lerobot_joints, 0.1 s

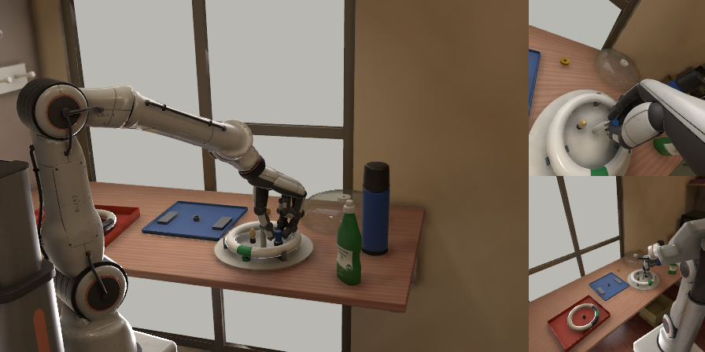R joints 23 -10 125 -18 34 5, 517 -194 822, -1 0 -100, 86 -51 -1, 11, tips 22 48 176, 34 80 178, 9 81 178, -14 60 79, -31 60 72. Torso joints 278. Base. Camera -749 -806 1433, 85 43 -31, 44 -90 -3
{"j1.pos": 23.5, "j2.pos": -10.2, "j3.pos": 125.3, "j4.pos": -17.9, "j5.pos": 33.7, "j6.pos": 5.2, "grip.pos": 8, "thumb_x.pos": 21.9, "thumb_y.pos": 47.8, "thumb_z.pos": 176.1, "index_x.pos": 34.4, "index_y.pos": 79.8, "index_z.pos": 178.0, "middle_x.pos": 8.6, "middle_y.pos": 81.2, "middle_z.pos": 177.9, "ring_x.pos": -14.2, "ring_y.pos": 60.5, "ring_z.pos": 79.3, "little_x.pos": -31.3, "little_y.pos": 59.9, "little_z.pos": 71.9, "t1.pos": 278.0, "forward.pos": 0.0, "left.pos": 0.0, "turn_left.pos": 0.0}

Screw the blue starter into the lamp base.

{"j1.pos": 27.3, "j2.pos": -9.6, "j3.pos": 124.8, "j4.pos": -0.7, "j5.pos": 33.8, "j6.pos": -20.4, "grip.pos": 11, "thumb_x.pos": 21.9, "thumb_y.pos": 46.8, "thumb_z.pos": 176.1, "index_x.pos": 34.3, "index_y.pos": 80.9, "index_z.pos": 177.9, "middle_x.pos": 8.6, "middle_y.pos": 83.7, "middle_z.pos": 178.0, "ring_x.pos": -14.4, "ring_y.pos": 60.8, "ring_z.pos": 79.1, "little_x.pos": -30.3, "little_y.pos": 59.2, "little_z.pos": 72.4, "t1.pos": 277.9, "forward.pos": -0.1, "left.pos": 0.0, "turn_left.pos": 0.0}
